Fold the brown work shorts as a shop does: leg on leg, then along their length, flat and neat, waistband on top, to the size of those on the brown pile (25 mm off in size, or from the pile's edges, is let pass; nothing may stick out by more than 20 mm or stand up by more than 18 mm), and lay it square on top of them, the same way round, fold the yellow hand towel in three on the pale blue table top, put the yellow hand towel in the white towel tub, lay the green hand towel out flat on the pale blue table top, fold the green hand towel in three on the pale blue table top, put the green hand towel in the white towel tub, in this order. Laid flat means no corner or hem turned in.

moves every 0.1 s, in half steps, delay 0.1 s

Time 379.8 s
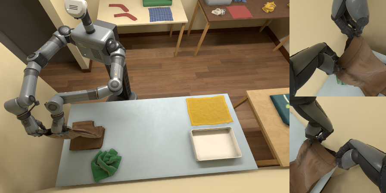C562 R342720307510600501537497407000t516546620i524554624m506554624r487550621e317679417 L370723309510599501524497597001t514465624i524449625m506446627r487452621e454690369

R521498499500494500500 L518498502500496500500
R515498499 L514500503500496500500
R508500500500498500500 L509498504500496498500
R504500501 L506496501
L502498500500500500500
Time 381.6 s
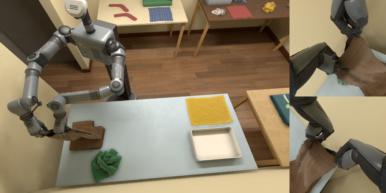C562 R341724305509599494539491408000t516546620i524554624m506554624r487549621e315682418 L369727308510599494523503597001t514465624i524449625m506446627r487452621e455692369

R475522492485502503500 L476524488485502503500
R484520490484502500500 L482526488485502503500
R487518487484502500500 L487522485485502503500
R488518483485502503500 L490522483485502503500
R491516477485502503500 L490520479483502502500
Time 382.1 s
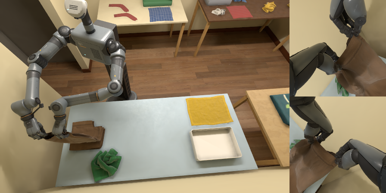C562 R336729301507598480538479410000t516546620i524554624m506554623r487549621e311687421 L364734303507598480524517595001t514465624i524449625m506446627r487452621e452696370

R492518473483500502500 L492520473483502502500
R493516470483500502500 L495518470485500503500
R496514466485502501500 L497518469485500503500
R499510469487502501500 L499516471485500501500
R502508474487500501500 L500510473487500501500
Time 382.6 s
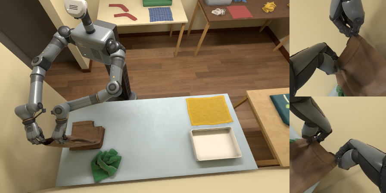C562 R334734292506594467537467413000t516546621i524554624m506554623r487549621e318691418 L362739295506594467524531592001t514465624i524449625m506445627r487452621e449700371

R502504482491500502500 L502506484
R500502490496500501500 L502502490496502501500
R499498496 L501500496
R500498500498500500500
hold
